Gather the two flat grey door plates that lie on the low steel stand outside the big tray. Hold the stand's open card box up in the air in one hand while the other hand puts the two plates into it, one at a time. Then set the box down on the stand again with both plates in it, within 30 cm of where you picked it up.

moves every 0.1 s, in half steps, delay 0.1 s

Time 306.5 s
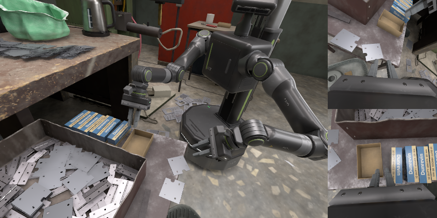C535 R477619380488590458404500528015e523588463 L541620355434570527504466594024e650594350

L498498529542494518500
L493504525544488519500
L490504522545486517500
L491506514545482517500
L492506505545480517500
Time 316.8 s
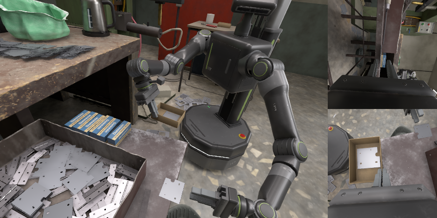C535 R502611390539590482458500409002e519576461 L534635320403500523500400501024e635617360

L497500501500498500500
hold
hold
hold
L501498503
L497498503
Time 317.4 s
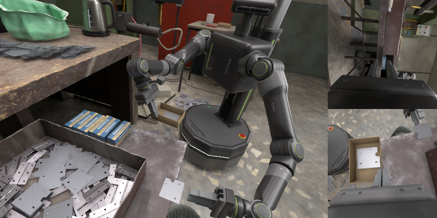C535 R502611390539590482458500409002e519576461 L533636320402500522500400500024e634617361

L492496504
L481496506
L467498509
L460498509
L465496508
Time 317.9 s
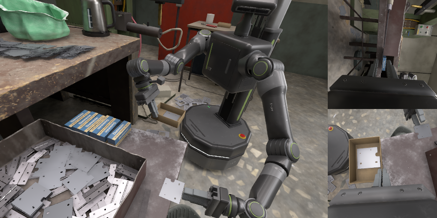C535 R502611390539590482458500409002e519576461 L526636321402500522500400500024e629619361

L474496507
L483498506
L492496504500500500476
hold
hold
